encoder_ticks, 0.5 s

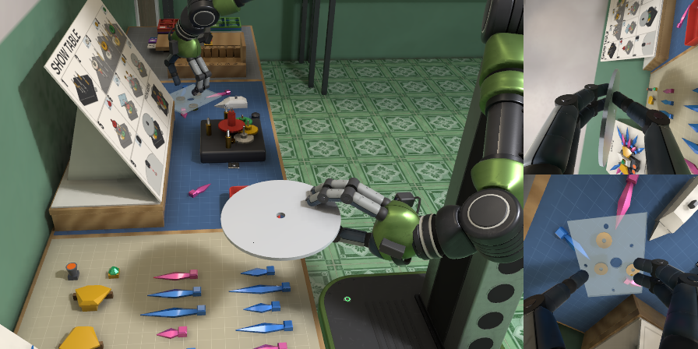R joints 10 20 50 -35 -40 -124, 592 -355 47, 0 0 -100, -70 71 0, 60, tips 0 -39 137, 12 38 139, -12 38 139. L joints 67 -13 77 61 -80 -115, 384 335 177, 88 -45 17, 15 -8 -98, 0, tips 0 9 144, 12 -7 146, -12 -6 145. Torso joints 825. Base. Camera 528 928 625, -9 -83 -56, -100 9 2
2166,2271,2614,1655,1590,637,60,0,-39,137,12,38,139,-12,38,139,2806,1897,2924,2745,1134,743,0,0,9,144,12,-7,146,-12,-6,145,825,0,0,2048

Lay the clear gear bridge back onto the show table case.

2164,2270,2614,1651,1591,643,74,0,-50,143,12,49,144,-12,49,144,2805,1897,2924,2746,1134,741,0,0,-16,130,12,18,131,-12,18,131,825,0,0,2048
